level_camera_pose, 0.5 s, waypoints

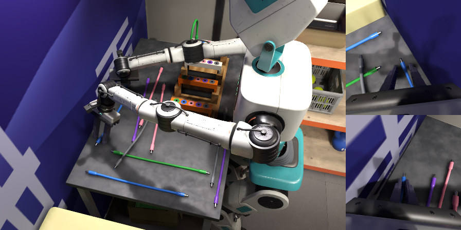R -229 1104 1118, -7 88 47, 100 3 9, 13. L -311 1103 786, -25 94 -22, -80 -7 60, 40. Base. Camera 1120, 0 77 64, 100 0 0
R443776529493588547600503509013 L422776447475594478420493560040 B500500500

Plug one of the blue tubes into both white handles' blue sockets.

R443776530493588547600503509000 L422776447475594478420492560000
